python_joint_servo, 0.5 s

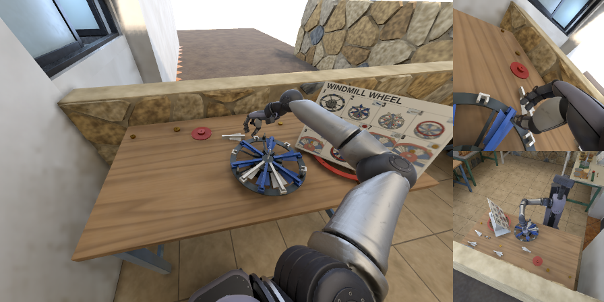R joints 120 77 66 86 -66 -58 -10, 530 -343 137, 0 21 -98, 96 28 6, 18, tips 13 24 104, 20 54 106, 5 55 105, -8 33 55. Torso joints 683. Base. Head -26 46. Camera 123 -37 537, 63 -30 -72, -43 -90 0
arm.servo_j([2.102, 1.352, 1.148, 1.500, -1.155, -1.012, -0.171])
arm.gripper.move(0.018)
arm.move_thumb(0.013, 0.024, 0.104)
arm.move_index(0.020, 0.054, 0.106)
arm.move_middle(0.005, 0.055, 0.105)
arm.move_ring(-0.008, 0.033, 0.055)
torso.move(0.683)
base.move(0.000, 0.000, 0.000)
head.move(-0.448, 0.798)

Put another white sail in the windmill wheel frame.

arm.servo_j([2.119, 1.121, 1.047, 1.429, -1.444, -0.902, 0.342])
arm.gripper.move(0.038)
arm.move_thumb(0.013, 0.014, 0.104)
arm.move_index(0.020, 0.064, 0.106)
arm.move_middle(0.005, 0.065, 0.105)
head.move(-0.447, 0.798)
